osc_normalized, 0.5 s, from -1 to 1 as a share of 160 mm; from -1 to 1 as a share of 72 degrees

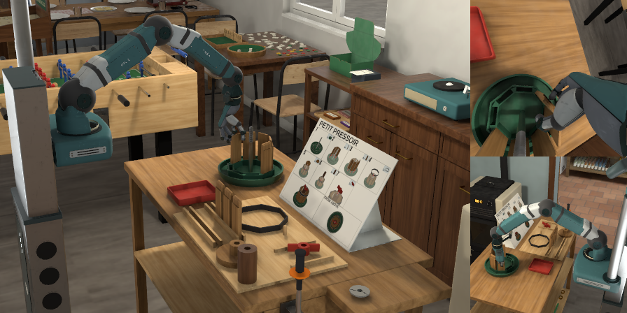R 645 80 977, 32 -51 -80, -42 68 -60, 19, tips 16 21 122, 18 66 105, 7 43 68. Base. Camera -367 -2143 1882, 38 85 -37, 91 -41 0

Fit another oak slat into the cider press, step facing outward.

[-0.030, -0.045, 0.446, 0.000, -0.001, -0.069, 0.48, -0.004, -0.050, -0.033, -0.005, 0.026, 0.008, 0.001, 0.002, 0.040, 0.000, 0.000, 0.000]
